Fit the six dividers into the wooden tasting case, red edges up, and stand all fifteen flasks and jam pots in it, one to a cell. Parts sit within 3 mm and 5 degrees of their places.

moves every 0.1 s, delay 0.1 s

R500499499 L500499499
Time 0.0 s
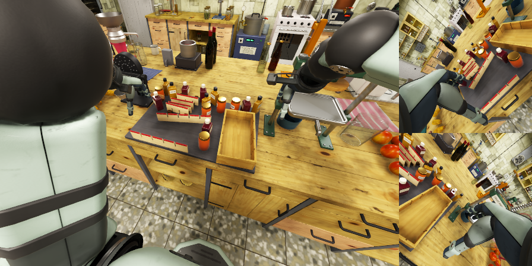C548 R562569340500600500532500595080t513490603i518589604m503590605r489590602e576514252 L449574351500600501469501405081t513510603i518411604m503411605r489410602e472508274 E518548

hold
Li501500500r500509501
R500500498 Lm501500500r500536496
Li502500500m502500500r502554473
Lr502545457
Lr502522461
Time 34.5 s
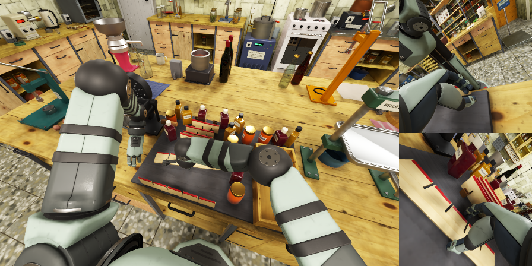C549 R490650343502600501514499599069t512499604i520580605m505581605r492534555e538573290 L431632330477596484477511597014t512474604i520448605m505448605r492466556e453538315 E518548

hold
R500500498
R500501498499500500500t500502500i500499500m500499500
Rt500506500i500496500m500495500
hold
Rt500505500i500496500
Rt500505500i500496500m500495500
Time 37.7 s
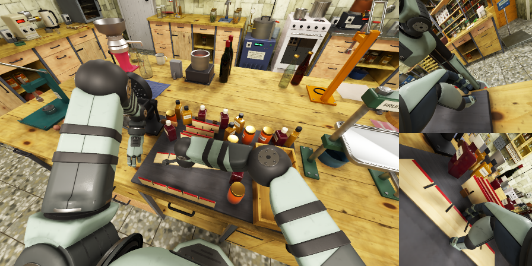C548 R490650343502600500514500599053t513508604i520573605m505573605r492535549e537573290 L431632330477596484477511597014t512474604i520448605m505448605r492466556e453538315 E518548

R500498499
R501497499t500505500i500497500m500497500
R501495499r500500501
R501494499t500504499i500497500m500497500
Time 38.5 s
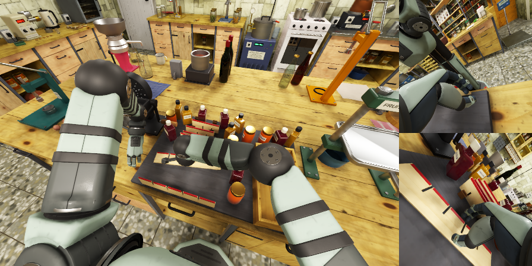C549 R490647343502600500514500599042t512514604i520568605m505568605r492534553e537571290 L431632330477596484477511597014t512474604i520448605m505448605r492466556e453538315 E518548

R501499499t500504500m500495500r500500503
Ri500495500m500495500
Rt500503500i500495500m500495500
Ri500495500m500495500
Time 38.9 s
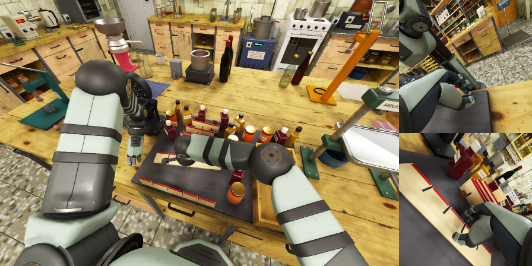C549 R490647343502600500513500599031t513518604i520562605m505562605r492534555e538571290 L431632330477596484477511597014t512474604i520448605m505448605r492466556e453538315 E518548

Rt500503500i500495500m500495500
Rt500503500i500495500m500495500
Ri500495500m500495500
Rt500503500i500495500m500495500
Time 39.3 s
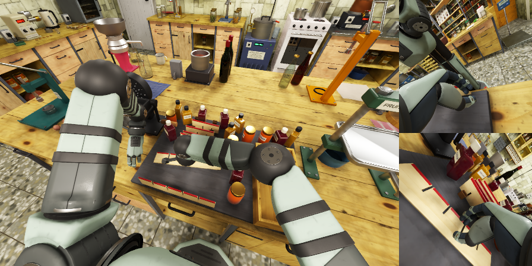C549 R490647343502600500513500599022t513521604i520556605m505556605r492534555e538571290 L431632330477596484477511597014t512474604i520448605m505448605r492466556e453538315 E518548

Rt500503500i500495500m500495500
Rt500503500i500495500m500495500
Rt500503500i500495500m500495500
Rt500503500i500495500m500495500
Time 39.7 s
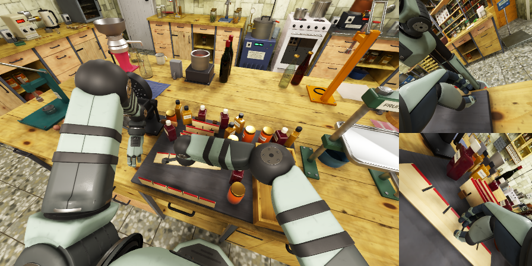C549 R490647343502600500513500599013t513524604i520550605m505550605r492534555e538571290 L431632330477596484477511597014t512474604i520448605m505448605r492466556e453538315 E518548

Rt500504500i500495500m500495500
Rt500504500i500495500m500495500
Rt500504500i500495500m500495500
Rt500504500i500496500
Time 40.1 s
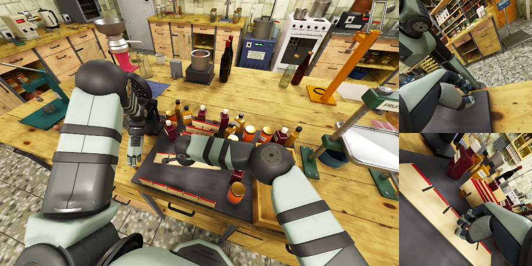C549 R490647343502600500513500599002t513529604i520544606m505543605r492534555e538571290 L431632330477596484477511597014t512474604i520448605m505448605r492466556e453538315 E518548

R501497498t499500500i500505500m500506500 L502499498
R504490497500499500500t500496500i500511500m500511500 L508499494500502500500
R509482494500498500500t500491500i500510499m500514500 L517498489499505500500
R520474489500496500500t500489500i500514500m500513500 L530498482497509500500
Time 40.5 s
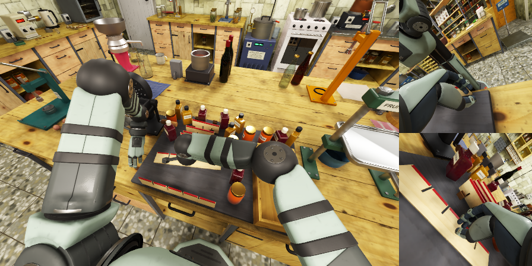C549 R492643341502600500511500599013t513526604i520551605m505552605r492534555e541568290 L434632328476596484481511597014t512474604i520448605m505448605r492466556e457536313 E518548

R530470483500494500500t500488500i500513500m500512500 L539497477497511500500
R537470478500493500500t500488500i500514500m500512500e545469495 L544497474496513501500e539496488
R540472475500492500500t500488500i500512500m500512500e549469490 L546498472496514501500e539498486
R541474474500491500500t500488500i500512500m500511500 L545499472496513500500e533498485
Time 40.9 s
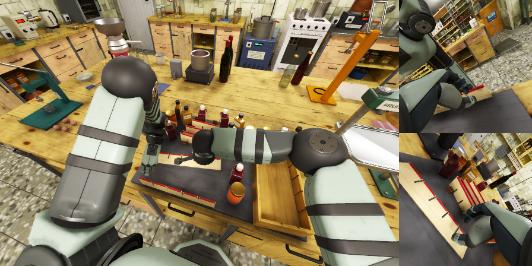C549 R506631333502600500501499600042t513512604i520567605m505567605r492534555e560555288 L452631318472595484500517599014t512474604i520448605m505448605r492466556e473534308 E518548

R541475474500490500500t500488500i500511500m500511500 L544499473496513499500e528498485
R541477474499491500500t500489500i500510500m500510500 L543500474496513500500e523500487
R542478474499491500500m500507500 L539502477496512500500e518502491
R543478475500490500500 L528503483497508500500
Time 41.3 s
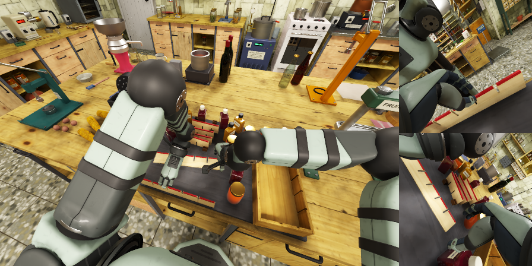C548 R524621322501600500487500599068t513499604i520579606m505579605r492534555e584548278 L470631307468594484519523596014t512474604i520448605m505448605r492466556e483533301 E518548

R543479474500490500500 L518504489498505500500
R542480474499491500500 L508503494
R542480474499491500500e547506450
R542480474500491500500e543511446
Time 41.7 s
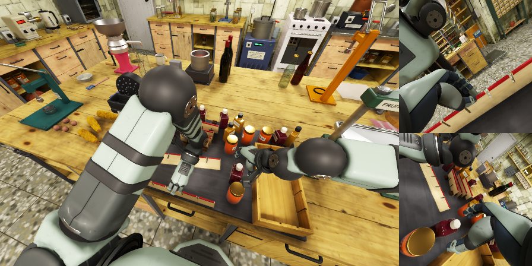C548 R542612311501600500472500596070t513498604i520580606m505580605r492534555e606548258 L475633304467593484523524594014t512474604i520448605m505448605r492466556e486534301 E518548

R543481474500491499500e537513443
R543481474499491499500
R543481474499491500500
R543482474500490500500
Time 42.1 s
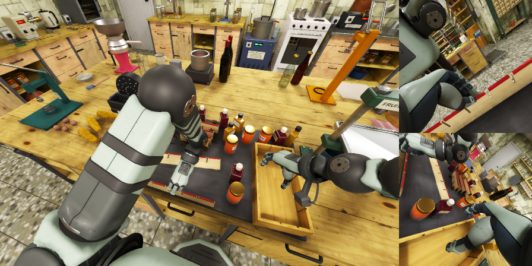C548 R561603299500600500459500591070t513498604i520580606m505580605r492534555e620554232 L475632304467593484523524594014t512474604i520448605m505448605r492466556e485534301 E518548

R543482474500490500500
R543482474499491500500
R542483475499491499500
R540484476499490499500
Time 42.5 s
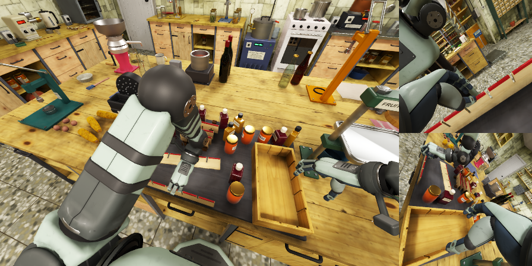C548 R581596288500600500446500584070t513498604i520580606m505581605r492534555e623562212 L475632305467593484523524594014t512474604i520448605m505448605r492466556e485534301 E518548

R536485478500491500500
R527488483500494500500
R517492488499496499500
R508496494
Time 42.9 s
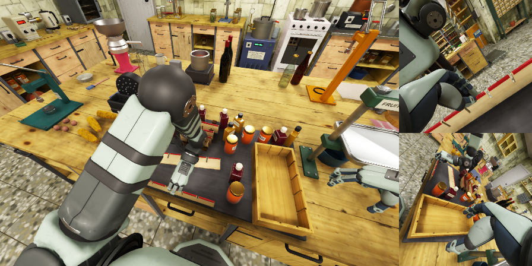C548 R593591280499600500438500578070t513498604i520580606m505581605r492534555e622565206 L475632305467593484523524594014t512474604i520448605m505448605r492466556e485534302 E518548

hold
hold
hold
hold
hold
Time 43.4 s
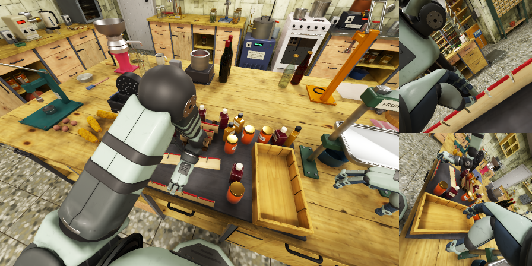C548 R594591280500600499437500578070t513498604i520580606m505581605r492534555e622565206 L475632305467593484523524594014t512474604i520448605m505448605r492466556e485534301 E518548

R497500500 L498500500
hold
hold
hold
L499505500500500499500
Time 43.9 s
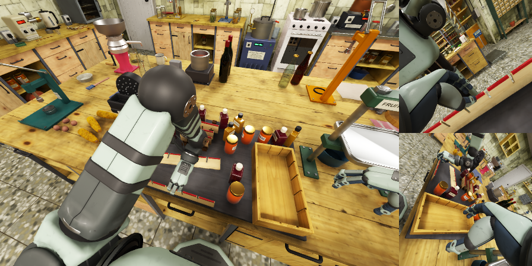C548 R593591280500600499437500578070t513498604i520580606m505581605r492534555e622565206 L475632305467593484523524594014t512474604i520448605m505448605r492466556e485534301 E518548

L500511500
L500513500
R498499500 L499513500
L499512499
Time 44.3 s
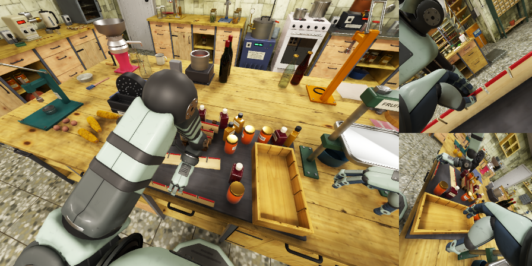C548 R593591280500600499437500578070t513498604i520580606m505581605r492534555e622564206 L475638305468593484523524594014t512474604i520448605m505448605r492466556e486538304 E518548

L499510499t500499500i500502500m500502500
L499507500t500495500i500506500m500505500
L499504500m500505500
Li500506500m500505500
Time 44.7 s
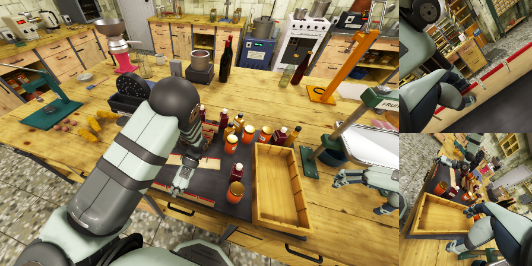C548 R593591280500600499437500578070t513498604i520580606m505581605r492534555e622564207 L475641305468593484523524594009t512472604i520451606m505451605r492466556e487541305 E518548

Lt500496500i500506500m500505500
Lt500496500m500505500
Lt500499499i499502499m500501499
Lt501494498i498503498m500502498r500500499
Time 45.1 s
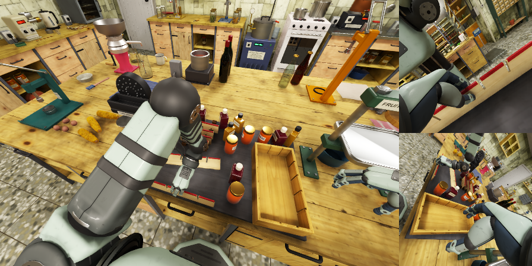C548 R593591280500600499437500578070t513498604i520580606m505581605r492534555e622564207 L475641305468593484523524594002t512469605i521455606m505455606r492466556e487541305 E518548

L498500499t502489495i498505497m500503497r500500497
Lt502487495i499503498
Lt502486495i500503498m499505498
Lr500500498
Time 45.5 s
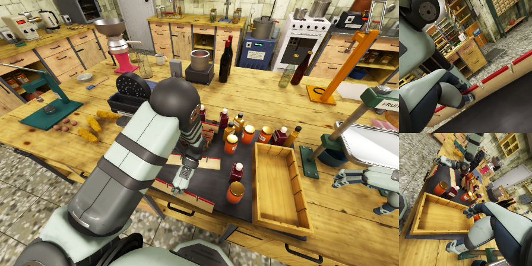C548 R593591280500600499437500578070t513498604i520580606m505581605r492534555e622564207 L475641305468593484523524594000t512469604i519458605m506455604r492466553e487541305 E518548

Lt502487496r500500498
R499500499500499500500t500502500m500498500 L499498499t502488497r500500498
R500503498501497500500t500506500i500496500m500495500 L499491499t502489497i499502499m500504499r500500498
R503507497501494501500t500509500i500493500m500492500 L499481499t502490497i500501499r500500498
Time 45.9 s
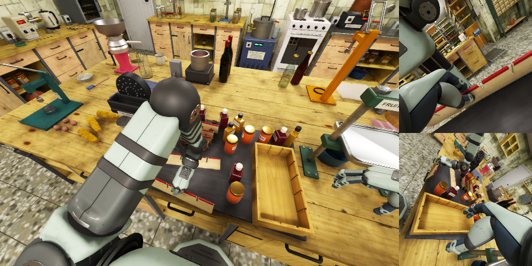C548 R593591280500600499436500577069t513499604i520580606m505580605r492534555e622565206 L475641305468593484523524594000t511469605i520459605m505456605r492466551e487540304 E518548

R506513495501489502500t500511500i500490500m500490500 L499466499m500503499r500499498
R508518494502484502500t500511500i500490500m500489500 L500455499r500499498
R509521493502482502500t500512500i500490500m500489500 L503454499500498500500t502491497i500500499
R510522493501482502500t500509500i500490500m500495500 L508458500500496500500r500499499
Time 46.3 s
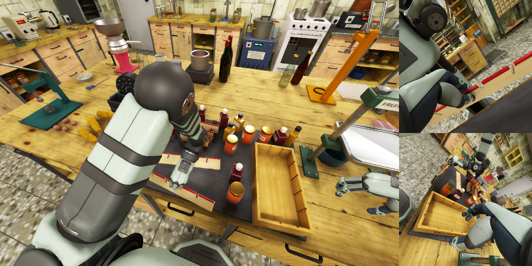C548 R597598278497600501423497564045t513511604i520569606m505568605r492534555e622568205 L475625305468593484523524594000t511469605i520459605m505455606r492465548e481527298 E518548

R510523493501481502500t500503500i500495500m500495500 L521465502500490500500
R510523494502481502500t500503500i500496500m500496500e500496508 L534473503501485501500
R510522495502481503500i500498499m500497499e500490511 L540481504501482501500
R509520494502483502500t500506499i499495499m500497499r500500498e500489511 L543486504501481500500t503491498r500500501
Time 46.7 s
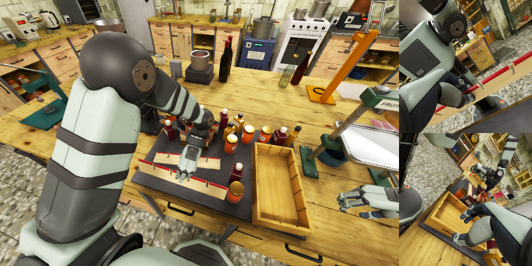C548 R602609276492600502409492539032t513517605i520561606m505561605r492534555e623567208 L487611306471594480507523597000t512470605i520459605m505456606r492464548e465525304 E518548

R507515494501487501500t500501500i500499500m500499500r500500501e500490511 L543490503501481500500
R505509495501492501500r500500501e500493508 L543493502501480501500
R502504497501496500500r500500501 L542495501501480501500
L542496502501481500500
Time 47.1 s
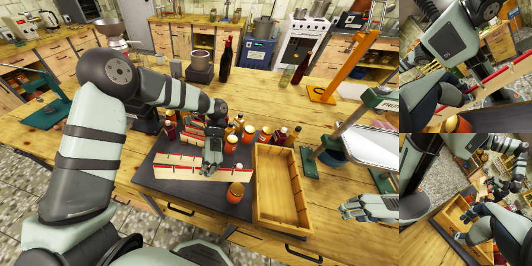C548 R605615274489599503403489523028t513519604i520560605m505560605r492534556e623564211 L509607307478594473474521594000t512470605i520458605m505456606r492464549e459535312 E518548

L542497502501481500500
L542499502501481500500
L543500502502481500500
L543501502502481500500
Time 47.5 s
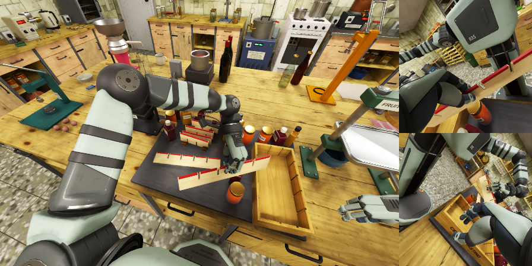C548 R605615274489599502403489523028t513519604i520560605m505560605r492534556e623564211 L526606308484594469451520585000t512470605i520458605m505456606r492464549e462542316 E518548

L542502502501481500500
L542502502501481500500
L542503502502481499500
L541505502502481500500
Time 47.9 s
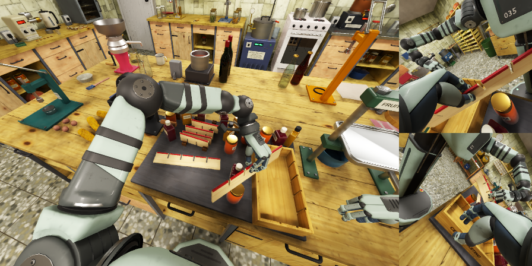C548 R605615274489599502403489523028t513519604i520560605m505560605r492534556e623564211 L546607309493594468429518568000t512470605i520458605m505456606r492464549e469547316 E518548

L541506502502481500500
L542507502502481500500e522514497
L542509501501481500500
L542512501501481500500
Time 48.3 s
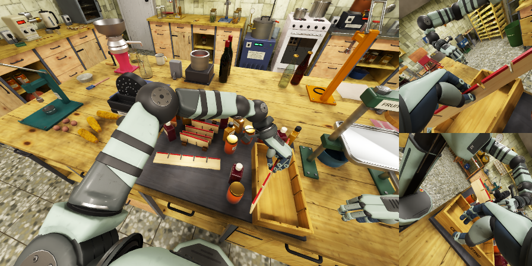C548 R605615274489599502403489523028t513519604i520560605m505560605r492534556e623564211 L565610311502595469412516545000t512470605i520458605m505456606r492464549e479552315 E518548

L540516502502482500500
L536520501502484500500
L523521500502490499500
L510518500501495499500
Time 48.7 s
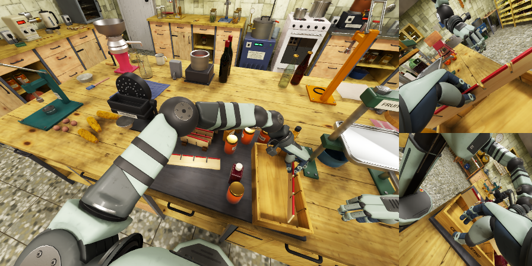C548 R604615274489599502403489523028t513519604i520560605m505560605r492534556e622564211 L583618312509596472404515522000t512469605i520458605m505456606r492464549e489559311 E518548

L501510500
hold
hold
L499499499
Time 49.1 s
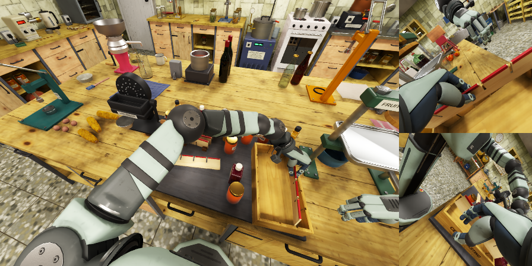C548 R604615274489599502403489523028t513519604i520560605m505560605r492534556e623564211 L584622312510596473403516519000t512469605i520458606m505456606r492464549e490561311 E518548

hold
R498499500 Lt502488496
R492498501 Lt502485495i499502499m500505498r500500499
R484497502500501500500 Lt502485494m500505497
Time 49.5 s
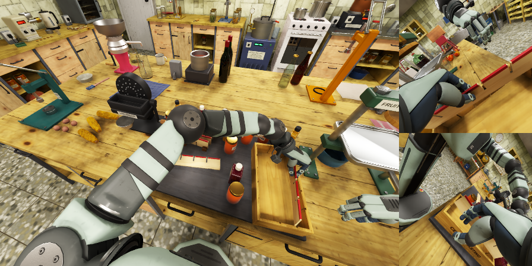C548 R604615274489599502403489523028t513519604i520560605m505560605r492534556e622564211 L584622312510596473403516519000t512469605i520458606m505455606r492464549e490561311 E518548

R474495504500503500500e499499494
R465494507500504500500e499498494 Lt502487495i499503499m499506497
R458494508500504500500 Lr500499499
R455496508500504500500
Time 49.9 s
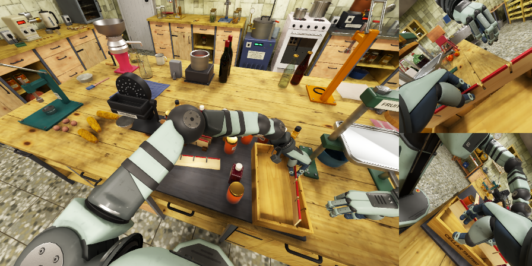C548 R592613277490599502404490527028t513519604i520560605m505560605r492534556e622564209 L584622312510596473403516519000t512468604i520457606m505455605r492464548e490561311 E518548

R458499508500504500500
R464502507501504500500
R476506505
R487511502500501501500
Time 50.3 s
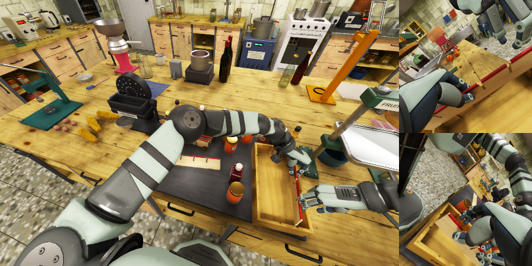C548 R576613280491600503406490532028t513519604i520560605m505560605r492534556e623563210 L584622312510596473403516519000t512468604i520457606m505456605r491463547e490561311 E518548

R494515500
R498517499t500502500i500498500m500498500
R499514499t500505500i500494500m500495500
R499510499t500505500m500495500 L498499499
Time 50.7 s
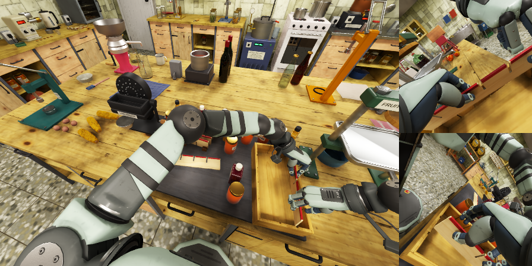C548 R574620281490599503406490533027t513519604i520559606m505559605r492534556e623564211 L584622312510596473403516519000t512468604i520457606m505456605r491463547e490561311 E518548

R499505499t500505500i500494500m500495500
Rt500504500i500494500m500495500
Rt500504500i500494500m500495500
Rt500504500i500494500m500495500
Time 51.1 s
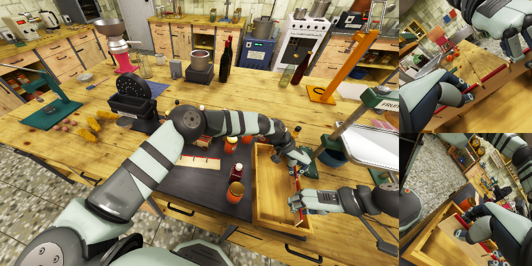C548 R574622281490599503406490533014t513525605i520551606m505552605r492534556e623565211 L584622312510596473403516519000t512468604i520457606m505456605r491463547e490561311 E518548

Rt500504500i500494500m500495500
Rt500505500i500494500m500495500
R498499500t500505500i500495500m500495500
Rt500505500m500495500
